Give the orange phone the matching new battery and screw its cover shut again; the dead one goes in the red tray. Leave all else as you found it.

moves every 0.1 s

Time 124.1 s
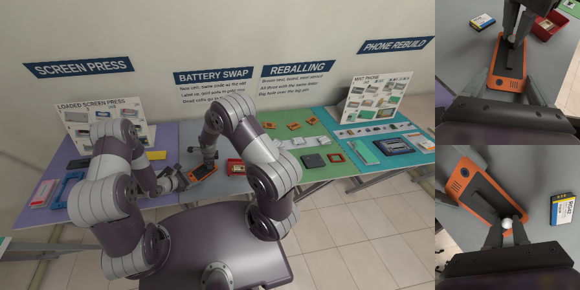C555 R490678340500600500491500600024e510560313 L471680325559564549564499423078e433575308

R500498499501492500511
R500497499501484500500
R500493499500479500500
R501491499500477500500
R501493499500465500500
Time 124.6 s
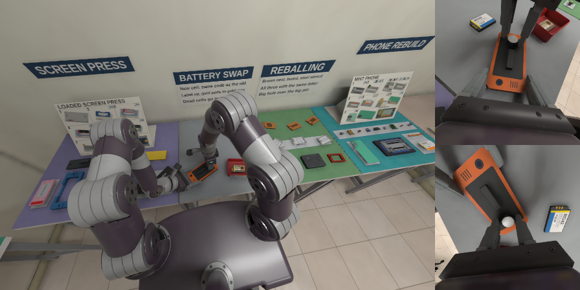C555 R490676340500600500464500593035e510558312 L471680325559564549564499424078e433575308

R501496499500451500500
R500499500500444499500
R500499500501442499500
R501500499501442500500
R501499499500441500500
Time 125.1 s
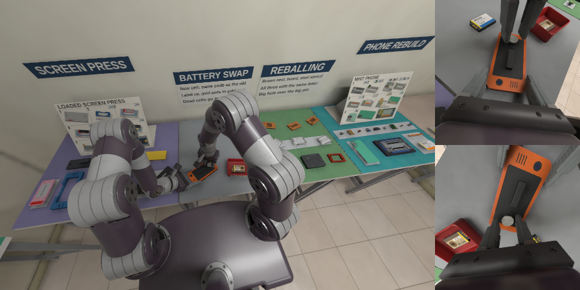C555 R490676340500600500403500524035e511558311 L471680325559564549564499423078e433575308

R501499499500442499500
R501499499501442499500
R501500499501442499500
R500500499500443499500
R500499499500442499500
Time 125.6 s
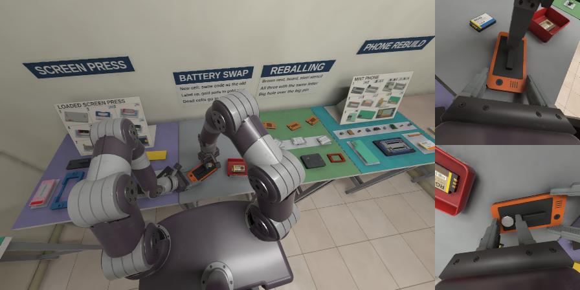C555 R490676340500600500430500428035e511558311 L471680325559564549564499424078e433575308

R501499499500442500500
R501499499501443500500
R501499500501442500500
R500499500501442499500
R500499499501443499500
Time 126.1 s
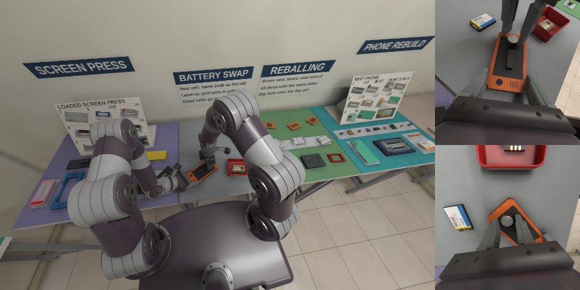C555 R490675340500600500527500404035e511558311 L471680325559564549564499424078e433575308

R501500499501442499500
R501500499500444499500
R501504499500458500500
R500508499500471500500
R500507500501478500500
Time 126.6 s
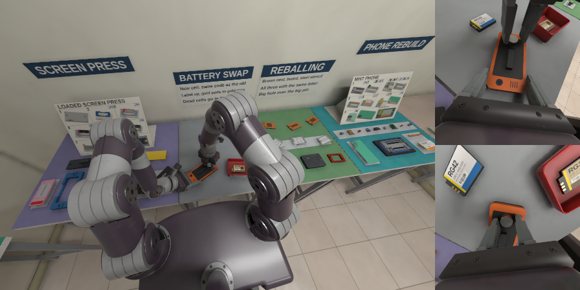C555 R490678340500600500590500456035e510559312 L471680325559564549564499424078e433575308

R500502500501485500482
R501499499500510500500
R501499499500537501500
R501498499499553501500
R501499499499556501500
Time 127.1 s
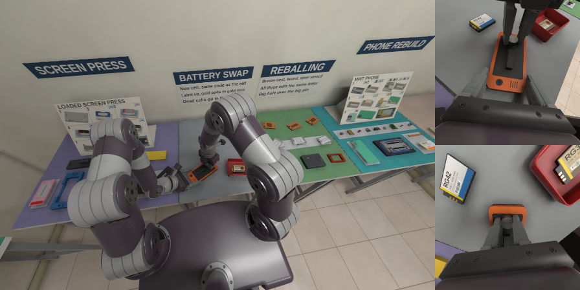C555 R490678340500600500572500431025e510559313 L471680325559564549564500423078e434575308

R501499499499555500500
R501498499500555500500
R501498499500555501500
R501498499500556501500
R501499499499555501500
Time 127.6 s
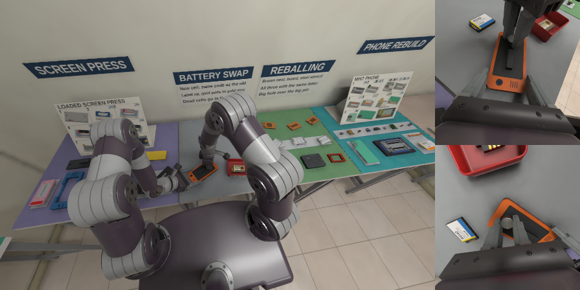C555 R490678340500600501481501402025e510559312 L471680325559564549564500423078e433575307

R500499499499554501500
R500498498499554501500
R500498498499555501500
R501498498499555501500
R501498499499556501500
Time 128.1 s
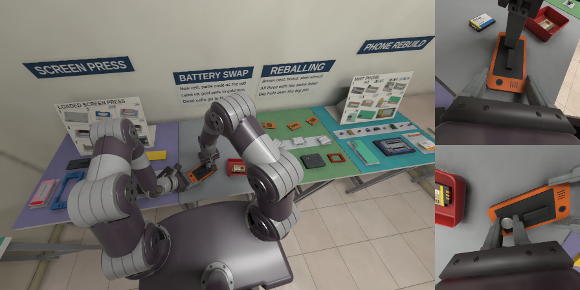C555 R490678340500600501412500452025e510560312 L471680324559564549564499423078e433575307

R501498499499556501500
R500498499499555501500
R500498498500554501500
R500498498500555501500
R501498498500555502500
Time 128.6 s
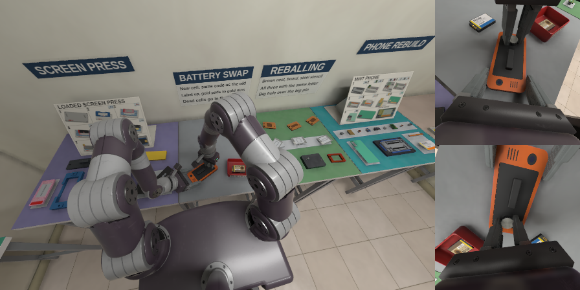C555 R490678340501600500417500555025e510560312 L471680324559564549564500423078e433575307

R501498499500555502500
R500498499500555501500
R500498499500552501500
R500498499500533501500
R500499499500513501500
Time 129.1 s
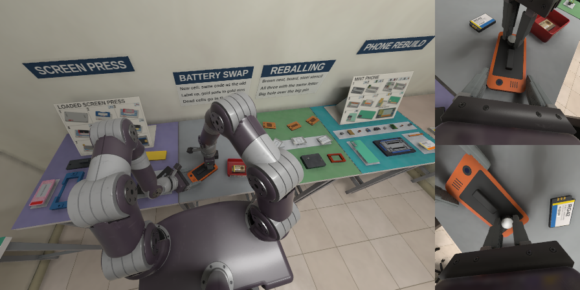C555 R490678340500600500489500599025e510560312 L471680325559564549564500423078e433575307

hold
R501498498
hold
R500498499500498500510
R500498499500492500500
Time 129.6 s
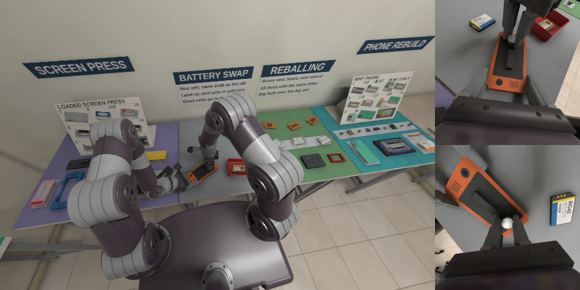C555 R490678340500600500490500600034e510560312 L471680325559564549564500423078e433575307

R500498499500484500500
R501494499500480500500
R501490499501477500500
R501492499501465500500
R500497499500451499500
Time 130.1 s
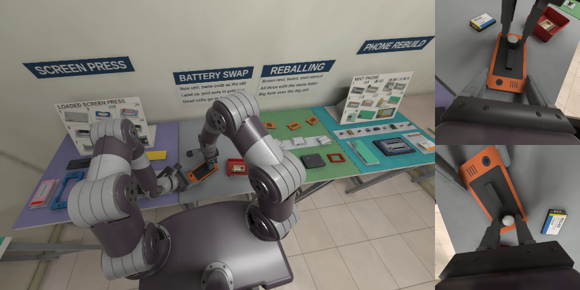C554 R490676340500600501452499587035e511558311 L471680325559564549564499424078e433575308

R500499500500443499500
R500499500500443500500
R501499500501443500500
R501499499501442499500
R501499499501441499500
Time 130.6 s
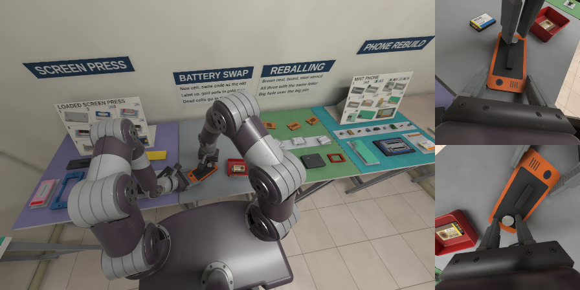C555 R490675340500600500400500504035e511558311 L471680325559564549564499424078e433575308

R500499499500441499500
R501499499500442499500
R501499499500442499500
R501499499501442500500
R500500500501442500500
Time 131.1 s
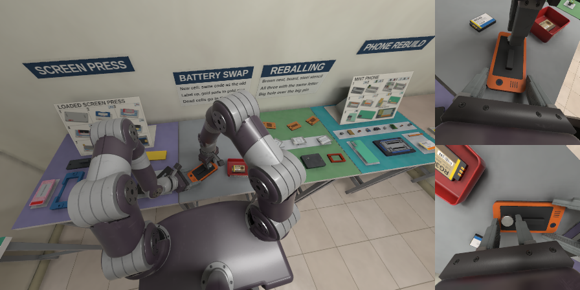C555 R490675340500600500447500415035e511558311 L471680325559564549564499424078e433575308

R500500500501442499500e498499503 Le501500499
R501499499500443499500
R501499499500442499500
R501500499501442499500
R500499499501443500500
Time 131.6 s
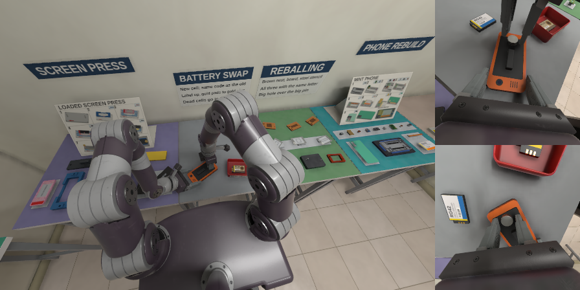C555 R490676340500600500537500407035e510558312 L471681325559564549565499424078e433576307

R500500499500445500500
R501505499500457500500
R501509499501470500500
R500506500501478500500
R500502500500484500482
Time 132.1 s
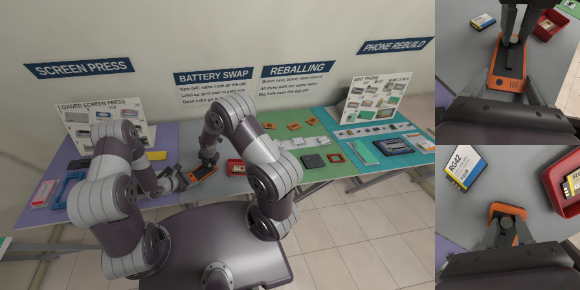C555 R490679340500600500593500463035e510560313 L471681325559564549565499424078e433576307

R501499499500510500500
R501499499500538500500
R501499499500553500500
R501499499500555501492
R501499499499555501500
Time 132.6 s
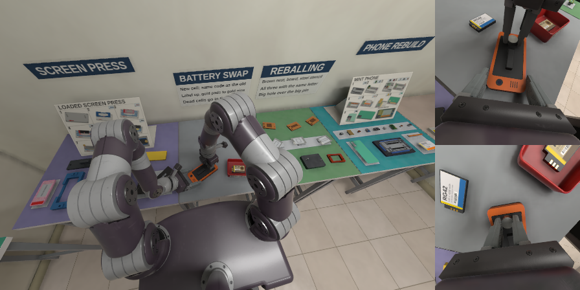C555 R490679340500600501557501418024e510560313 L471681325559564549564500423078e434576307

R501499499499555501500
R501499499499555500500
R501499499500555500500
R500499499500557500500
R500500499500556501500
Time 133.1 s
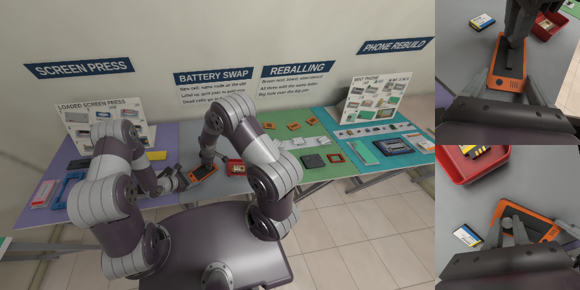C555 R490679340500600501464501407025e509560313 L471681325559564549564499423078e433576307

R500500499499556501500
R501500498499556501500
R501500498499556501500
R501500498500557501500
R500500499500556501500
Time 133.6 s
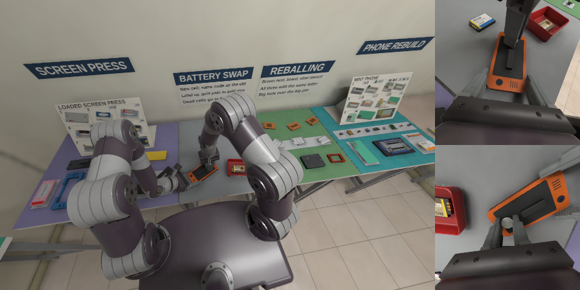C555 R490679340500600500402500479025e510560313 L471681325560564549564499423078e433576307

R500501499499556501500
R500501500499557501500
R501501499500556501500
R501501499500556501500
R500501499500556501500
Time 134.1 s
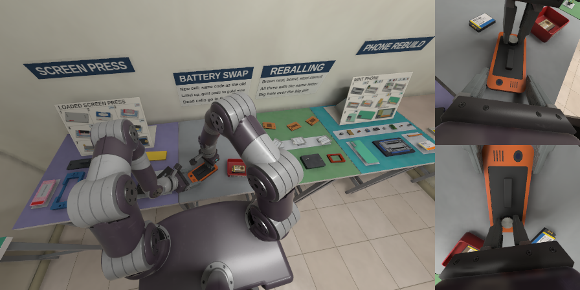C554 R490679340500600500422500563025e510560313 L471681325560564549564499423078e433576307

R501501499499556501500
R501500499500552501500
R501500499500535500500
R501501499500514500500
R501501499500504500500
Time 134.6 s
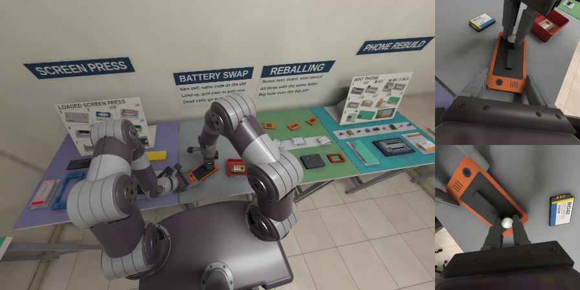C555 R490679340500600500490500599024e510560313 L471681325560564549564499423078e433576307

hold
hold
R501501499500500500516 L500499500500499501513
hold
hold
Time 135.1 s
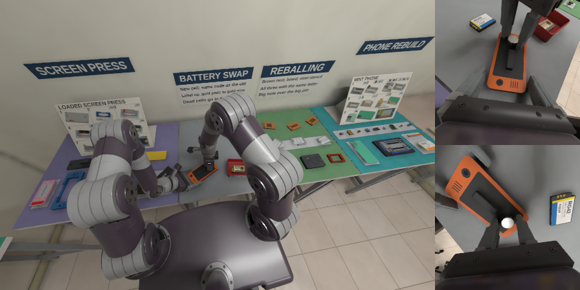C554 R490679340500600500491500600037e510560313 L471681325559564549564500423091e434576307

hold
R500497499 L500498499
R500489499 L500490499
R501480498 L500481498
R504472495 L497473495
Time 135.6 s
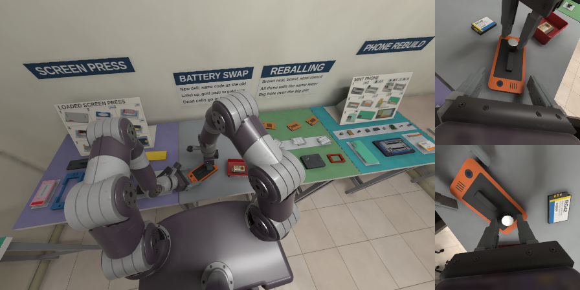C555 R490675339500600500491500600039e511557311 L471677325558564549565500424091e434571305

R508468489 L491468491
R514467479 L481466484
R519469471 L474469478
R518475473 L476476479
R513483481 L484484485
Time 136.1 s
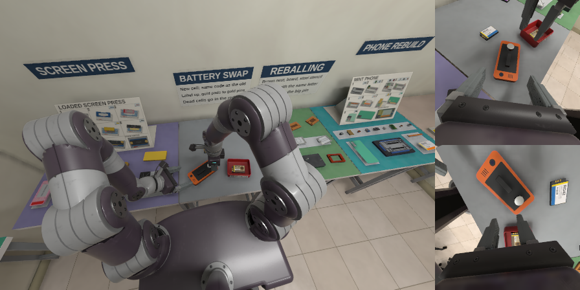C554 R497660330499600501490499600039e521545298 L462662317558564550565500424091e426556291

R507492491 L493492493
L498497498
hold
hold
hold
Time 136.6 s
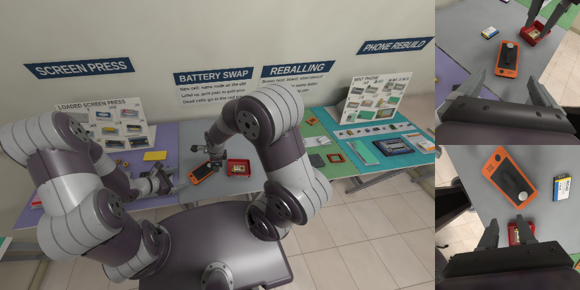C555 R499658328500600500490500600039e522543295 L460660315559564549565500424091e424553287

hold
hold
hold
hold
hold
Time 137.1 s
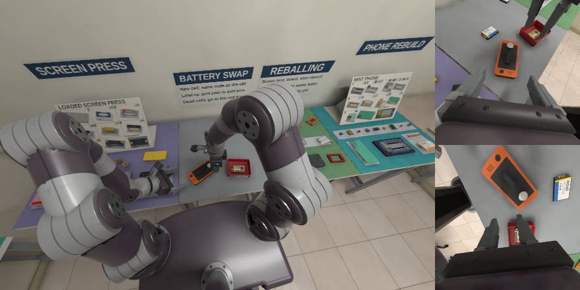C554 R499658328500600500490500600039e522543295 L460660315559564549565500424091e424553288

hold
hold
hold
hold
hold
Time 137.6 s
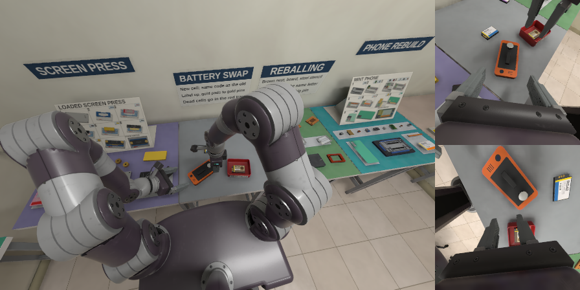C554 R499658328500600500490500600039e522543295 L460660315559564549565500424091e424553288

done
